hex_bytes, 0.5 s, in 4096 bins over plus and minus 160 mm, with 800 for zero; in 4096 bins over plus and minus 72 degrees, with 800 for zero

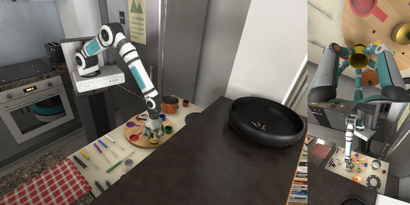R 3 731 737, -1 100 0, 91 1 41, 47, tips 0 -31 145, 30 -9 145, 19 26 145, -19 25 145, -29 -10 145. Base. Camera 809, 0 55 83, 100 0 0

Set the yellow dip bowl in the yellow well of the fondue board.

80D82885E7FB8097F3CC080080080080080080080080080080D80B7FE800800800800800800
